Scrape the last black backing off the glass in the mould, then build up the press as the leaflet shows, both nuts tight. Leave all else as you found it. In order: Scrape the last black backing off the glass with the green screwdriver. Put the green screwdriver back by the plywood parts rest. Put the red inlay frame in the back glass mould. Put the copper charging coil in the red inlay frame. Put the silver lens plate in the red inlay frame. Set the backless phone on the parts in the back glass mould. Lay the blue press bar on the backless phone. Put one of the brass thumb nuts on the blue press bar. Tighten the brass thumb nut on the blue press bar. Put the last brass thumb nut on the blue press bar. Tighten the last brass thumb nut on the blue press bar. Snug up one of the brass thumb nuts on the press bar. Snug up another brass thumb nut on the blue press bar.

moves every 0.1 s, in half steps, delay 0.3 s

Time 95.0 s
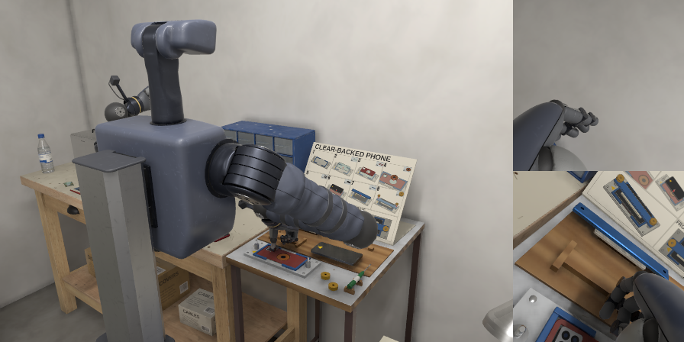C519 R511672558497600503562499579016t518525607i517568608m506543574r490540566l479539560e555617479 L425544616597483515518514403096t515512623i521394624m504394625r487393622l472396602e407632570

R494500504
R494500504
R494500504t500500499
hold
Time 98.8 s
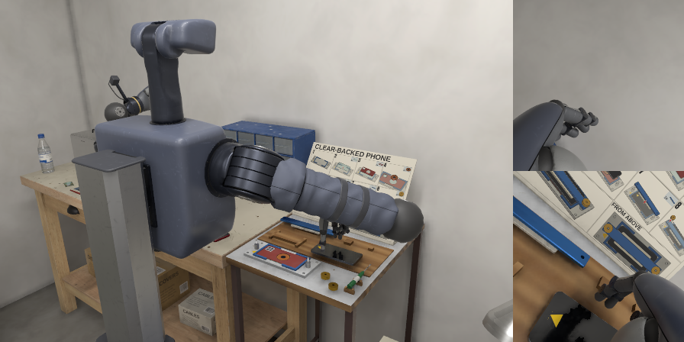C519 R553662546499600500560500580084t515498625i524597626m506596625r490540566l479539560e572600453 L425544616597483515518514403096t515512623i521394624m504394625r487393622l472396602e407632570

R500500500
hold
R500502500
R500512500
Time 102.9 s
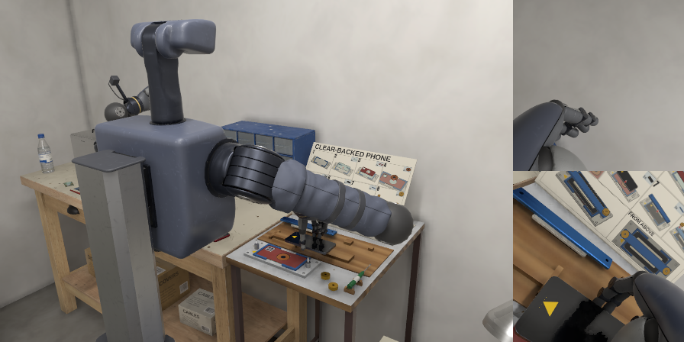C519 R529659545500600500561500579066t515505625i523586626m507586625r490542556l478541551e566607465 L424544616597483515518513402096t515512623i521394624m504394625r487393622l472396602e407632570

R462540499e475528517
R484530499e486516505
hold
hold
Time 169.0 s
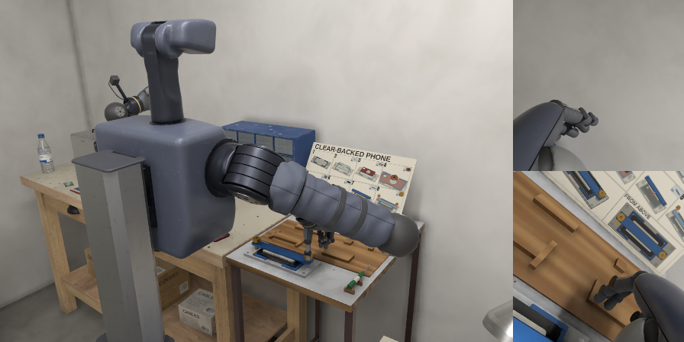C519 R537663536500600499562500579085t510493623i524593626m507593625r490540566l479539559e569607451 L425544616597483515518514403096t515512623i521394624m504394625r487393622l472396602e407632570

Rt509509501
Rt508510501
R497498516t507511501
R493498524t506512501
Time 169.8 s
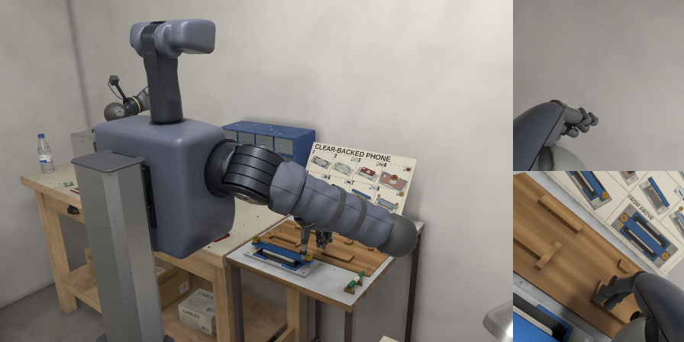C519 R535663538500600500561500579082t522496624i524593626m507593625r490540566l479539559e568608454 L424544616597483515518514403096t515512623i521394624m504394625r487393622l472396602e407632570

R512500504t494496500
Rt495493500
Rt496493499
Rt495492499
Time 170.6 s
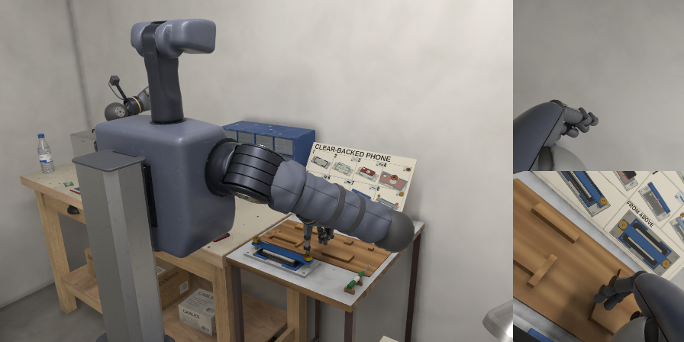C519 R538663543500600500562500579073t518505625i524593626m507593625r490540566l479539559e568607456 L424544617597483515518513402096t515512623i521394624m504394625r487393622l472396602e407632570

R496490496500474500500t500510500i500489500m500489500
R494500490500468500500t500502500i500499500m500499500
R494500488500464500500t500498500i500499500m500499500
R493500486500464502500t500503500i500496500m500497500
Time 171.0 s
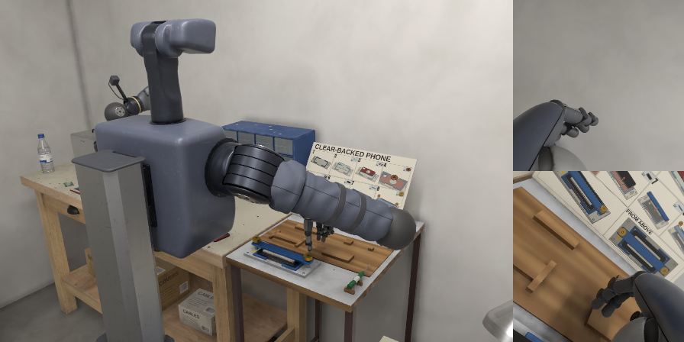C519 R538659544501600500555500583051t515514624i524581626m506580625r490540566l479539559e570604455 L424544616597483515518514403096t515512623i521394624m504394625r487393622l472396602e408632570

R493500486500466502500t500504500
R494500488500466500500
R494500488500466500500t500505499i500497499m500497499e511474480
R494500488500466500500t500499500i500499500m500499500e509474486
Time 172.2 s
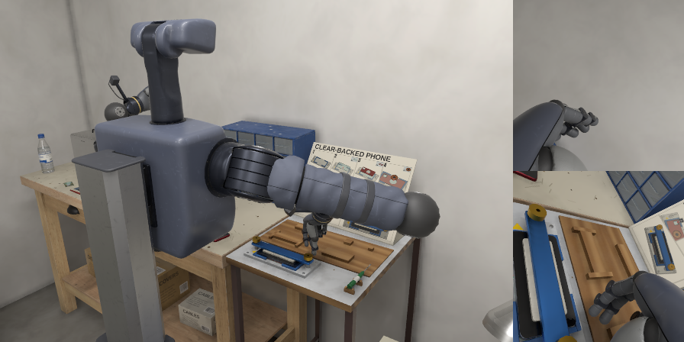C519 R534659536500600500478500598038t515520624i524573625m506573625r490540566l479539559e575590443 L424544616597483515518514403096t515512623i521394624m504394625r487393622l472396602e407632570

R494500488498466500500
R494500488500464500500
R493500486500464500500
R494500488500466500500
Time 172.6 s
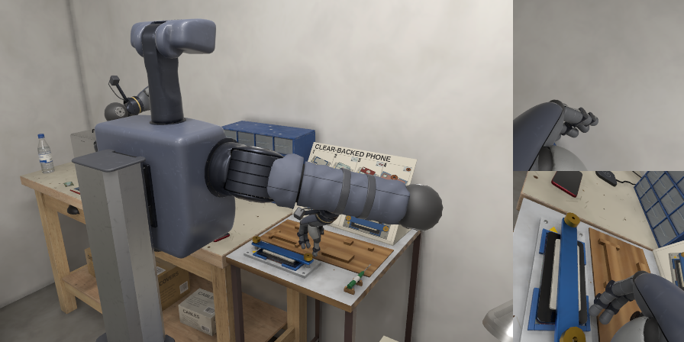C519 R533659533500600500453500588038t515520624i524573625m506573625r490540566l479539559e576586444 L424544616597483515518514403096t515512623i521394624m504394625r487393622l472396602e408632570

R494502490500470500500
R496512492500478500500
R498524496e500504508
R500522498500498500500
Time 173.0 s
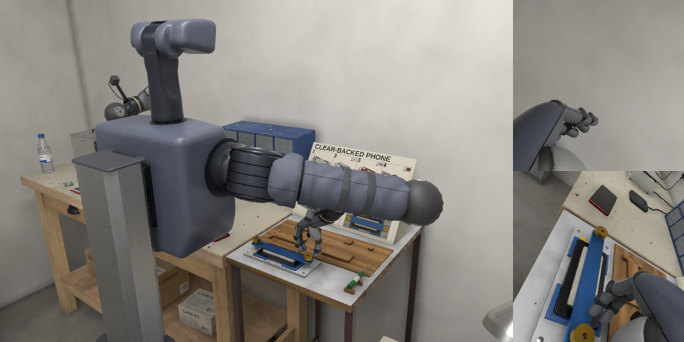C519 R531659531500600500432500573038t515520624i524573625m506573625r490540566l479539559e576586445 L424544616597483515518514403096t515512623i521394624m504394625r487393622l472396602e407632570

hold
hold
hold
hold
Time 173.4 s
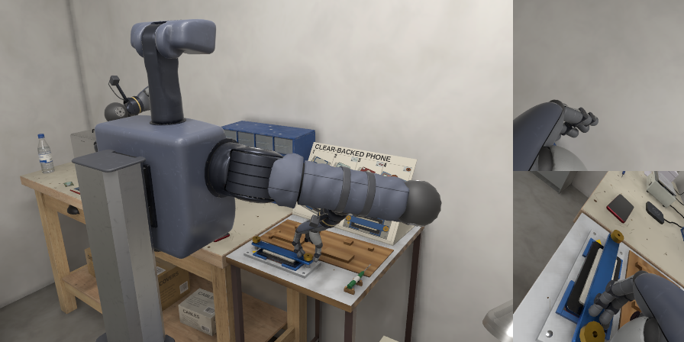C519 R531663530500600500427500568038t515520624i524573625m506573625r490540566l479539559e576587446 L424544616597483515518514403096t515512623i521394624m504394625r487393622l472396602e407632570

Rt500504500i500496500m500495500
hold
Rt500504500i500496500m500495500
Rt500503500i500496500m500495500
Rt500503500i500496500m500495500
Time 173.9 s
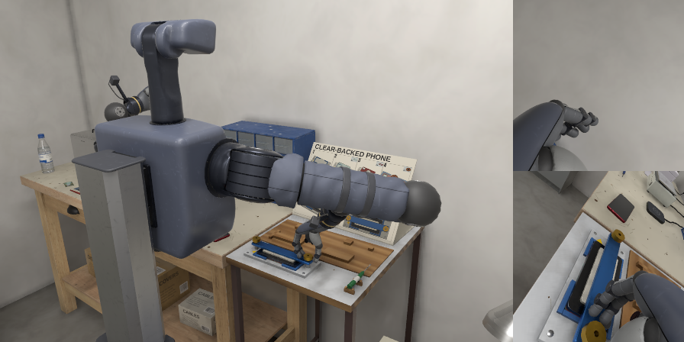C519 R531663530500600500427500568034t515522624i524571625m506570625r490540566l479539559e576587446 L424544616597483515518514403096t515512623i521394624m504394625r487393622l472396602e407632570

Rt500503500i500496500m500495500
Rt500503500i500496500m500500499
Rt500499500i500495500m500500499
Rt500502500i500499500m500497499
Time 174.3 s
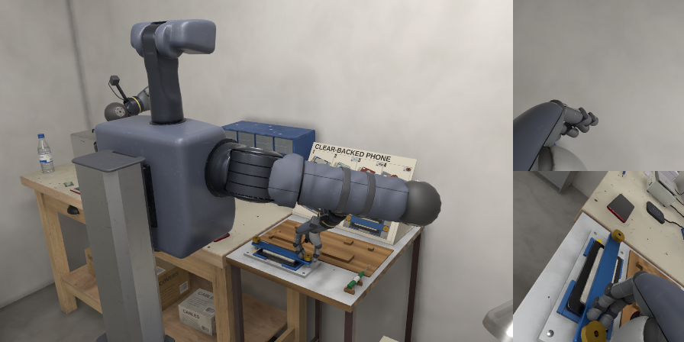C519 R531663530500600500427500568025t515526624i524566625m506565626r490540566l479539559e576587446 L424544616597483515518514403096t515512623i521394624m504394625r487393622l472396602e407632570

Rt501517496i498493498m499490497r500501498l500500499
Rt502526492i498488496m499486495r500500497l501500497
Rt502524492r500500497
Rt502525490i498487495m500486494r500500497l501501497
Rt502525491r500500497
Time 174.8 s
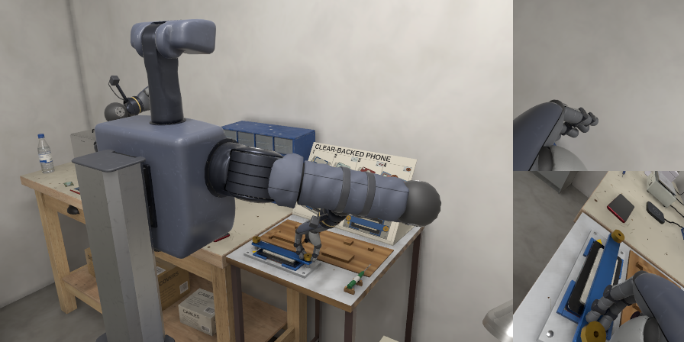C519 R531663530500600500427500568021t515528624i524563625m506564625r490540564l479539558e576587446 L424544616597483515518514403096t515512623i521394624m504394625r487393622l472396602e407632570

Ri498488496r500500497l500500498
Rr500500497l500500498
hold
R500500500500504500500r500501498l500501498
R500500500500518500500
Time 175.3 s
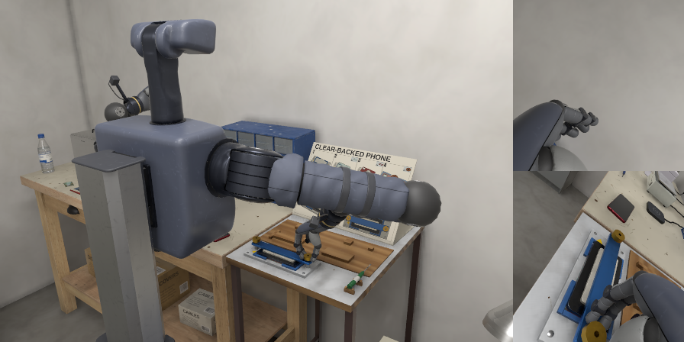C519 R531663530500600500427500568020t516528624i524563625m507564625r490540560l479540555e576587446 L424544616597483515518514402096t515512623i521394624m504394625r487393622l472396602e407632570

R500500500500532500500
R502500500500538500500i497489496r499501498l500501499
R502498500500534500500t503526490m498485493
R502498502500520500500t505530488i497487495m498483492l500501499
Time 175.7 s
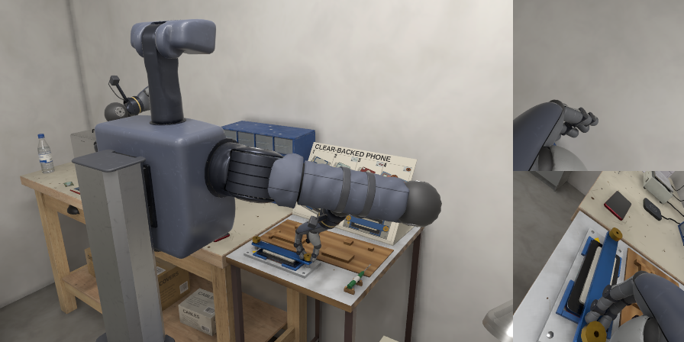C519 R531663530500600500434500575020t515528624i525562625m507564625r491541558l479541552e576586444 L424544616597483515518514403096t515512623i521394624m504394625r487393622l472396602e407632570

Rt507533486i497485494m499481491r500502499
Rt507535484i497484494m500481491
hold
R500500500500504500500
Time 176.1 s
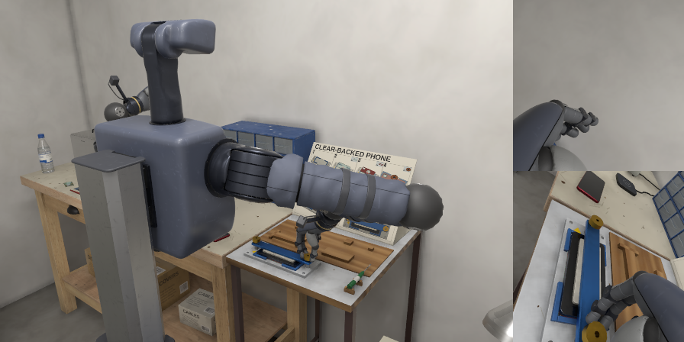C519 R531663530500600500450500586019t513529624i524562625m505563625r490542556l478542551e576587442 L424544616597483515518514403096t515512623i521394624m504394625r487393622l472396602e407632570

R500500500500518500500
R500500500500532500500
R502500500500538500500
R502498500500534500500
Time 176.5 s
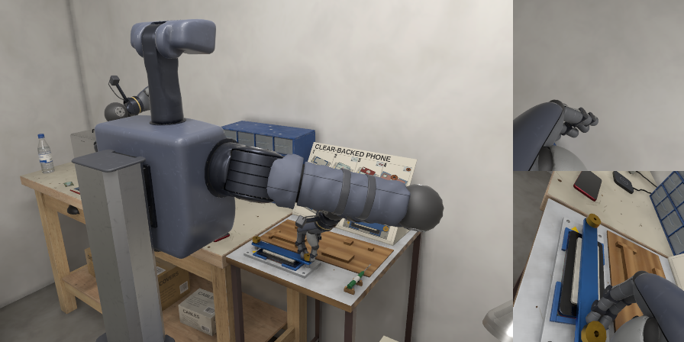C519 R531663530500600500455500589019t513529624i524562625m507564625r490543556l478542551e575588441 L424544616597483515518514403096t515512623i521394624m504394625r487393622l472396602e407632570

R502498502500520500500t509535484m498480490
R502500502
hold
hold
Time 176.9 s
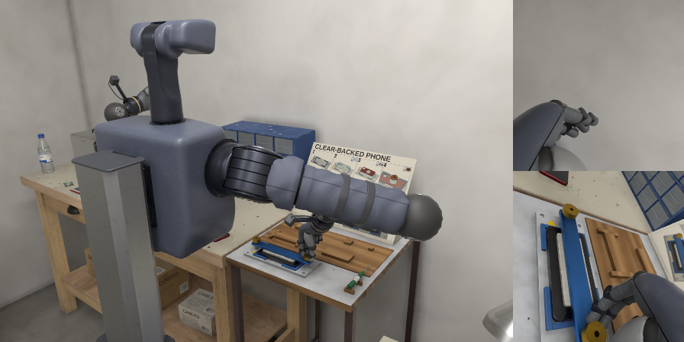C519 R531663530500600500476500597019t512529624i524562625m507564625r490543556l478542551e574592439 L424544616597483515518514403096t515512623i521394624m504394625r487393622l472396602e407632570

R500500500500516500500
R500500500500530498500
R500500500500536500500t510535484
R502500500500536500500
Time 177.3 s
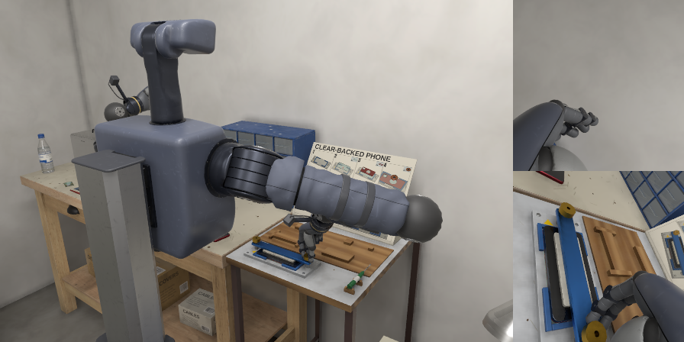C519 R531663530500600500481500598019t513529624i524562625m507564625r490543556l478542551e574593439 L424544616597483515518514403096t515512623i521394624m504394625r487393622l472396602e407632570

R502500500500522500500
hold
hold
R502498500500514500500t512535484
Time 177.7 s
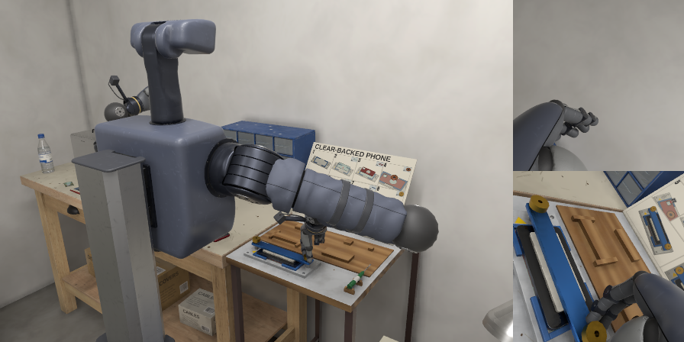C519 R531663530500600500503500600019t512530624i524562625m507564625r490543556l478542551e572597438 L424544616597483515518514403096t515512623i521394624m504394625r487393622l472396602e407632570

R502498500500526500500e496512510
R502500500500530500500
R500500500500528500500
R500500500500518500500
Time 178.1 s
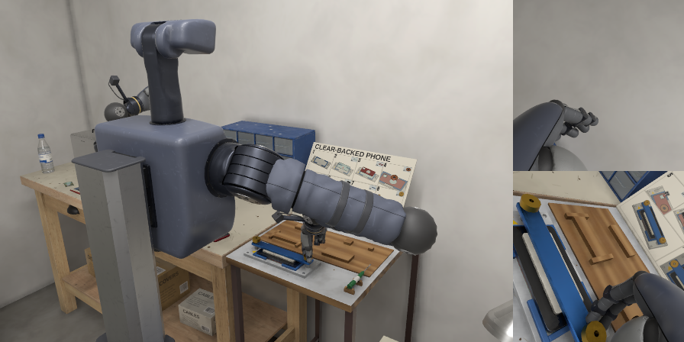C519 R531663530500600500512500599019t513530624i524562625m507563625r490543556l478542551e572598439 L424544616597483515518514403096t515512623i521394624m504394625r487393622l472396602e407632570

hold
hold
R502500500498510500500t513535484m498480490
R502500500498520500500
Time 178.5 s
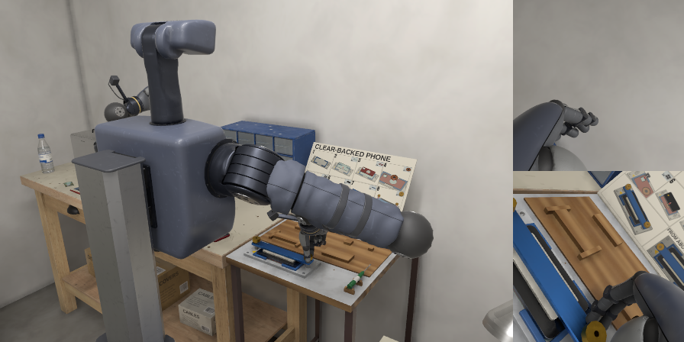C519 R531663530500600501525499597018t512530624i524562625m507563625r490543556l478542551e571601440 L424544616597483515518514403096t515512623i521394624m504394625r487393622l472396602e407632570

R500500500500522498500
R500498500500520498500t513535483i497482493m503486493
R500498500500514500500
hold
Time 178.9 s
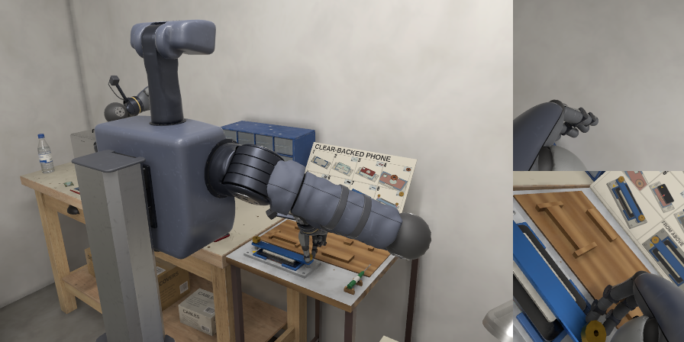C519 R531663530500600500534500594016t512530623i524563625m501559623r490543556l478542551e570603442 L424544616597483515518514403096t515512623i521394624m504394625r487393622l472396602e407632570

hold
R498500502
R498500502500504500500t513534484i495481492m501485493
R498498502500516500500
R498500502500528500500
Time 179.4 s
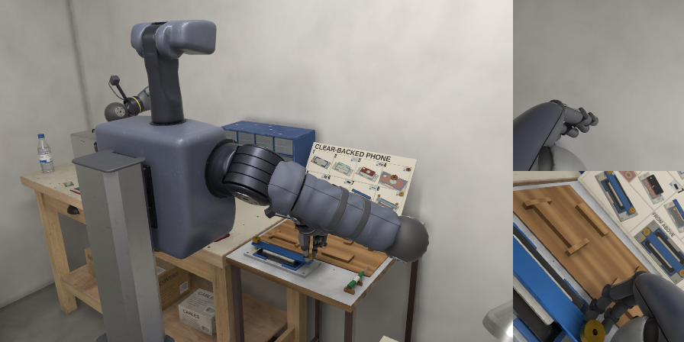C519 R531663529500600500540500592016t513530623i526563625m504560624r490543556l478542551e570604442 L425544616597483515518514403096t515512623i521394624m504394625r487393622l472396602e407632570

R498500502500522500500
hold
Rt515535483i494480492m501484492
hold
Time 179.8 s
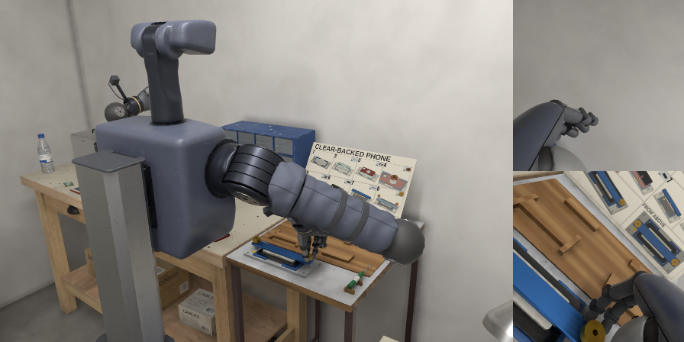C519 R531663529500600500551499586017t512530623i526563625m504561624r490543556l478542551e569607444 L424544616597483515518514403096t515512623i521394624m504394625r487393622l472396602e407632570

R498500500500500500500
hold
hold
R496500502
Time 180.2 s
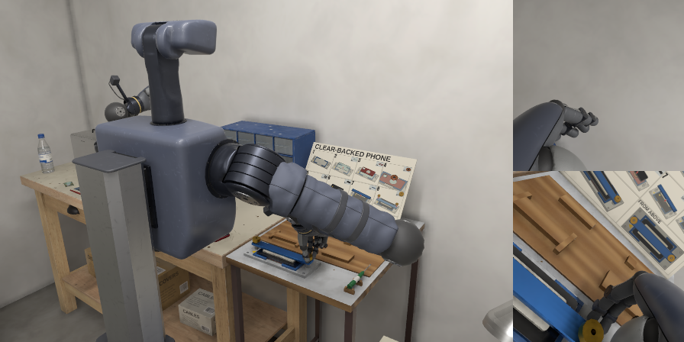C519 R532663529501600501552499585017t514530623i522564625m506560624r490543556l478542551e569607444 L425544616597483515518514403096t515512623i521394624m504394625r487393622l472396602e407632570

Rt512531487i499482493m499488494
R494500502500508500500t506513496i499492498m499495498
R492498504500516500500t500499500i499501500m500501500
R492498504500518502500t500498500i499502500m500502500
R494500502498518502500t502498500i499503500m501502500
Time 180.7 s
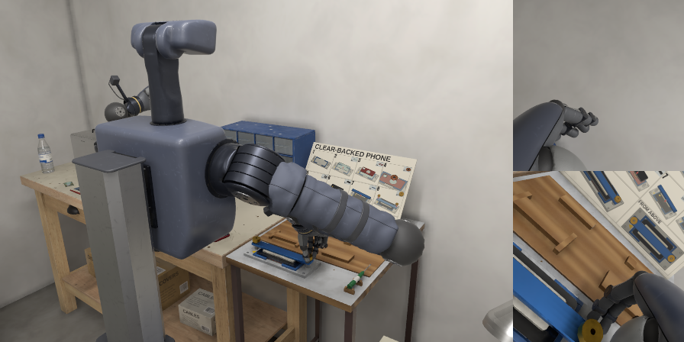C519 R532663529501600500554499584018t514530624i524565625m506560624r490543556l478542551e568608444 L425544616597483515518514403096t515512623i521394624m504394625r487393622l472396602e407632570

R494500500498512500500t502498500i500504500m501503500
R496500500500506500500t503492500i500509500m500511500r500498504l501498502
Rt502492500i501506500m500512500l500499503
Rt501495501r500498507l500498506
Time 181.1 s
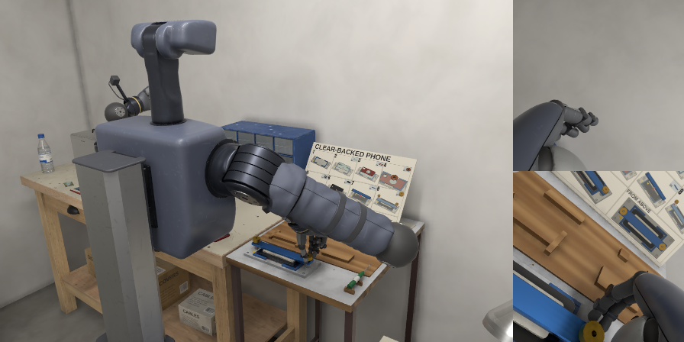C519 R531663530500600500564500577025t513526624i522568625m507564624r490543556l478542551e567611448 L424544616597483515518514403096t515512623i521394624m504394625r487393622l472396602e407632570

Rt500499501i501500500m500502501r500500504
Rr500500504l500500502
Rl501500502
Rr500500502
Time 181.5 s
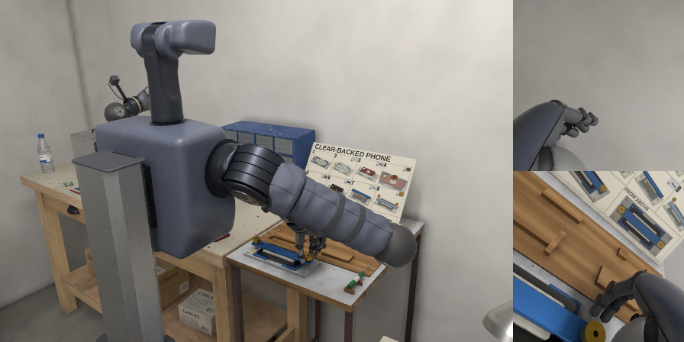C519 R531663530500600500564500577041t515519624i523574625m507575625r490541562l478539557e567611448 L424544616597483515518514403096t515512623i521394624m504394625r487393622l472396602e407632570

hold
R500486500r500499501l500500501
R498470500500498500500r500499501
R490472506500488500500
R483486515500478500500
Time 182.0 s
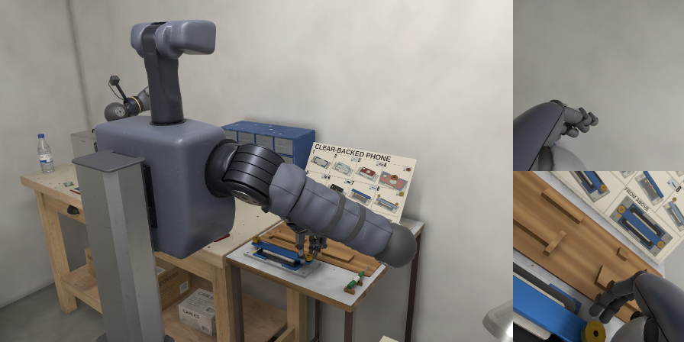C519 R531662530500600500564500577040t515519625i524574626m507574625r490541565l479539559e567611448 L424544616597483515518514403096t515512623i521394624m504394625r487393622l472396602e407632570

R477494521500470500500
R473498523500466500500e507488514
R471498523500464500500
R471498523500464500500
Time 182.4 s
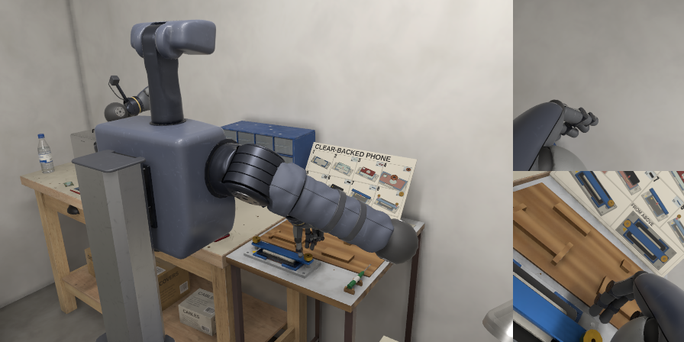C519 R527658532500600500552500585040t515519625i524574626m507574625r490540566l478539559e568609450 L424544616597483515518514403096t515512623i521394624m504394625r487393622l472396602e407632570

R471498523500464502500
R471498521500464502500
R471498521500466500500
R471500523500466500500
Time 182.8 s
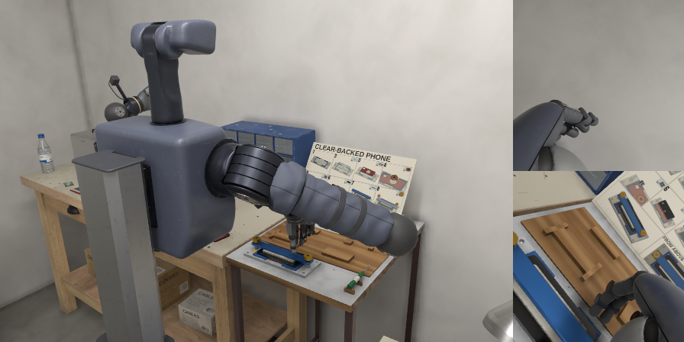C519 R521658538500600500527500596040t515519625i524574626m507574625r490540566l478539559e569607453 L424544616597483515518514403096t515512623i521394624m504394625r487393622l472396602e407632570

R471500523502464500500
R473498523502464500500e505484526
R471498523500464502500e505482530
R471498523500466502500e501484532
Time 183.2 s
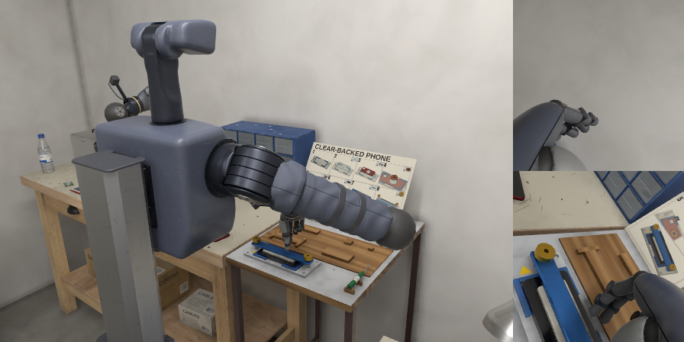C519 R514658543501600500500500600040t515519625i524574626m507574625r490540566l478539559e569605458 L424544616597483515518514403096t515512623i521394624m504394625r487393622l472396602e407632570

R471498523500466500500
R471498523500464500500
R471498521500464500500
R473498523500466500500
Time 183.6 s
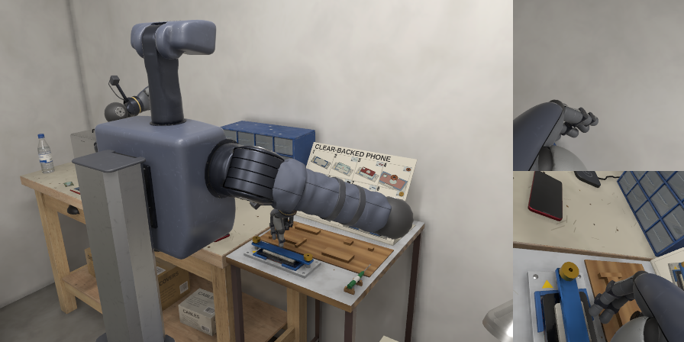C519 R508657548500600500473500596040t515519625i524574626m507574625r490540566l478539559e569601465 L424544616597483515518514403096t515512623i521394624m504394625r487393622l472396602e407632570

R473498523500466502500
R471498523500464502500
R471498523500464500500
R471498523500464500500
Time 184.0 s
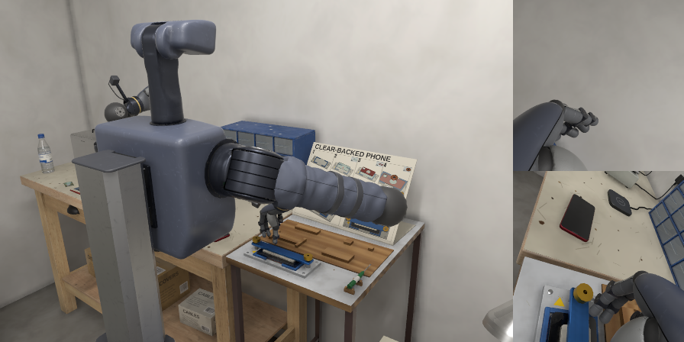C519 R502657553500600500448500585040t515519625i524574626m507574625r490540566l478539559e568598474 L424544616597483515518514403096t515512623i521394624m504394625r487393622l472396602e407632570

R473500521500464500500
R473500521500466500500
R477506517502472500500e483496535
R484518511502482500500e487502523
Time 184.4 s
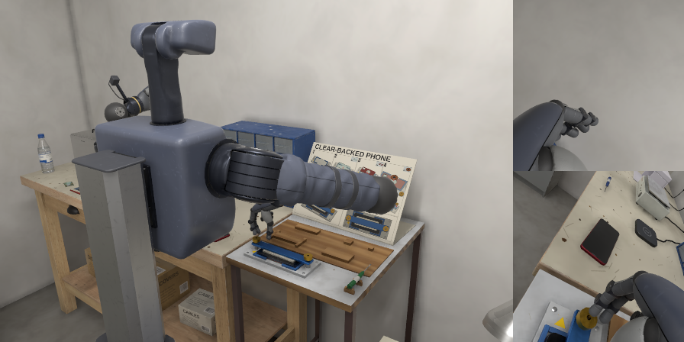C519 R495657558500600499427500568040t515519625i524574626m507574625r490540566l478539559e565595484 L424544616597483515518513403096t515512623i521394624m504394625r487393622l472396602e407632570

R492526506500492500500
R498530500
R500522498
hold
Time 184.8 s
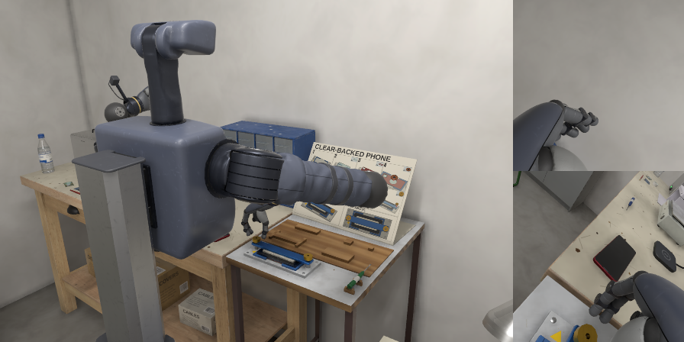C519 R491660561500600500417500556040t515519625i524574626m507574625r490540566l478539559e562596489 L424544616597483515518513402096t515512623i521394624m504394625r487393622l472396602e407632570

R500500500
R500500500
Rt500504500i500497500m500497500
Rt500506500i500495500m500495500
Rt500506500i500495500m500495500
Rt500505500i500495500m500495500
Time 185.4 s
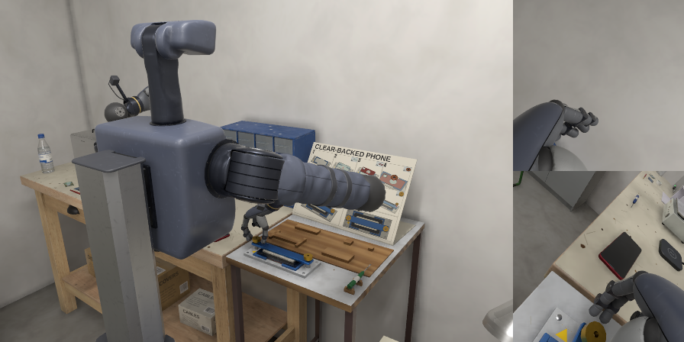C519 R491663561500600500417500556040t515519625i524574626m507574625r490540566l478539559e561597489 L424544616597483515518514403096t515512623i521394624m504394625r487393622l472396602e407632570

Rt500505500i500495500m500495500
Rt500505500i500495500m500495500
Rt500500499i500494500m500495500
R500500500t500506498i500497499m500498499
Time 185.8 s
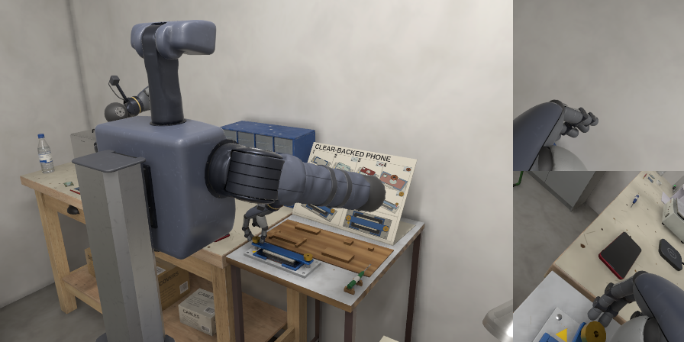C519 R491663561500600500417500556026t515526625i524567626m506567625r490540566l478539559e561597489 L424544616597483515518514403096t515512623i521394624m504394625r487393622l472396602e407632570

Rt502521494i499491497m499491496r500500498l501500499
Rt504535487i498485494m499485493r500500497l501500497
Rt505540482i497482493m499482491r500500497
Rt504537483r500500497l501500497
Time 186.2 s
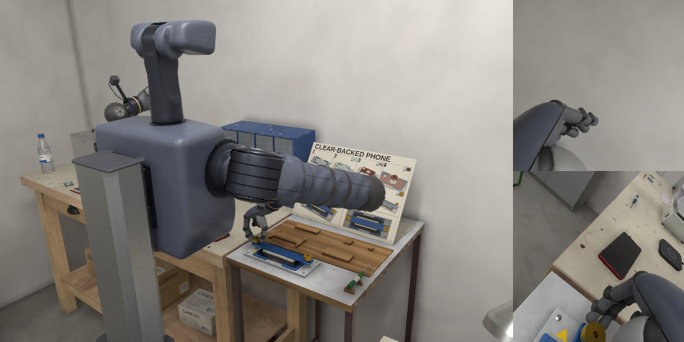C519 R491663561500600500417500556022t515527624i524564625m506564625r490540565l479539559e561598489 L424544616597483515518513402096t515512623i521394624m504394625r487393622l472396602e407632570

Rt502529489i497486496m499485494r500500497
Rt503531487i497485495m499484493r500500497l500500498
Rt503535485i497483494m500483492r500500497l500500498
Rt504538482i497481492m500481491l500500498
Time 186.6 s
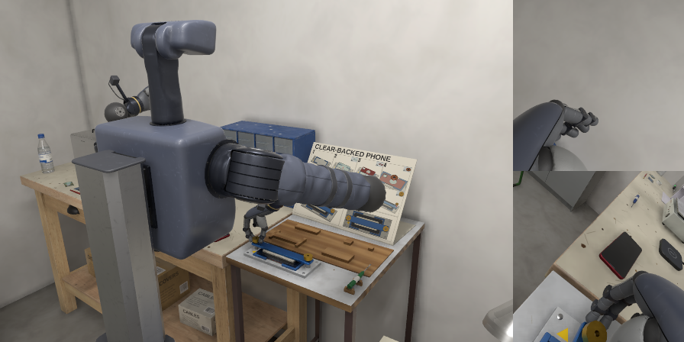C519 R491663560500600500417500556019t515530624i524563625m506564625r490540561l479539555e562598489 L424544616597483515518514403096t515512623i521394624m504394625r487393622l472396602e407632570

R500500502500512500500r500501498l500501498
R500500502500528500500
R500498502500536500500i496482493r500501498l500501499
R500498502500538500500
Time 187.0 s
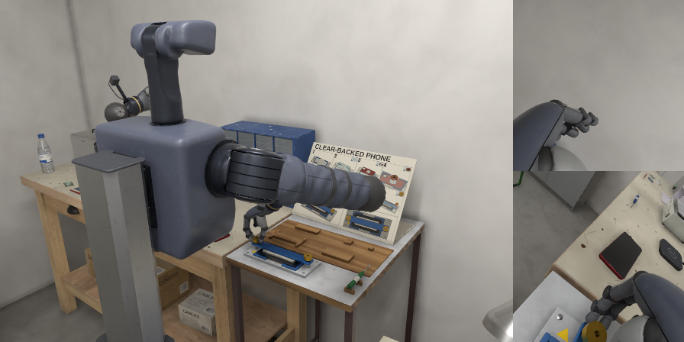C519 R491663560500600500419500559018t515530624i525562625m505564625r490540558l479540553e562598489 L424544616597483515518514403096t515512623i521394624m504394625r487393622l472396602e407632570

R500498502502526500500
R502498504502510500500t508538482r499501499l500501499
hold
hold
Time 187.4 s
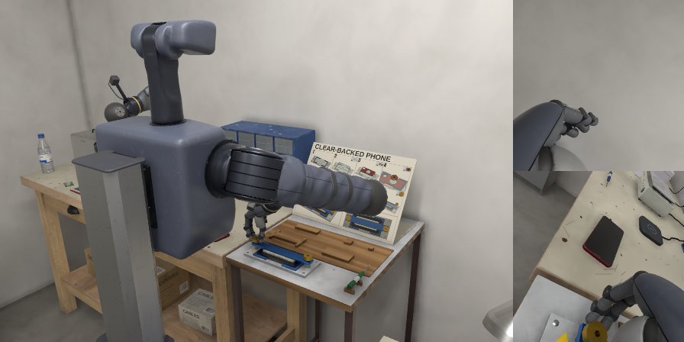C519 R491663560500600500436500577018t511530624i524562625m505564625r491541557l479541552e562600486 L424544616597483515518514403096t515512623i521394624m504394625r487393622l472396602e407632570

R502500504500516500500t510538482r500502499
R502500504500532500500
R502498502500538500500
R502498502500538498500t513538482
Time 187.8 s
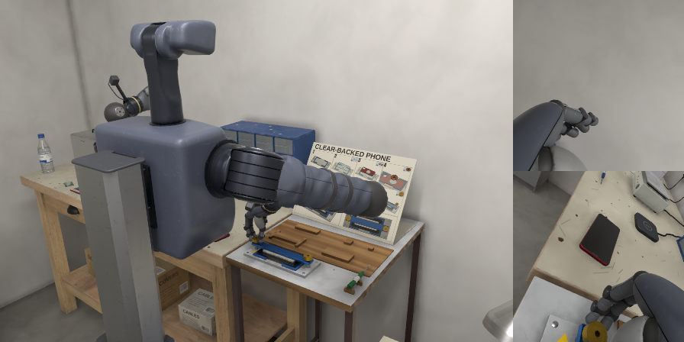C519 R491663560500600500440500580018t510530624i524562625m505564625r490542556l478542551e562601485 L424544616597483515518514403096t515512623i521394624m504394625r487393622l472396602e407632570

R502498504500524498500
hold
Rt517538482m500480490
hold
